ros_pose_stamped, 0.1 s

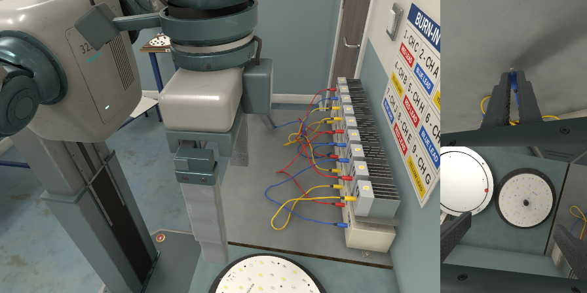R 463 -330 474, 0 0 -100, 0 100 0, 128. L 457 446 35, 48 -15 -86, 29 96 0, 11. Base. Camera 522 -537 720, -22 75 -62, 97 21 -9
right_pose: {position: {x: 0.4628, y: -0.3296, z: 0.4740}, orientation: {x: 0.000, y: -1.000, z: 0.000, w: 0.001}}
right_gripper: {position: 0.1280}
left_pose: {position: {x: 0.4567, y: 0.4456, z: 0.0351}, orientation: {x: 0.140, y: 0.955, z: -0.039, w: 0.258}}
left_gripper: {position: 0.0110}
base: {forward: 0.0000, left: 0.0000, turn_left: 0.000}

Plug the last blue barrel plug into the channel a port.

right_pose: {position: {x: 0.4628, y: -0.3297, z: 0.4740}, orientation: {x: 0.000, y: -1.000, z: 0.000, w: 0.001}}
left_pose: {position: {x: 0.4632, y: 0.4607, z: 0.0361}, orientation: {x: 0.236, y: 0.940, z: -0.061, w: 0.239}}
left_gripper: {position: 0.0000}
base: {forward: 0.0000, left: -0.0001, turn_left: 0.000}
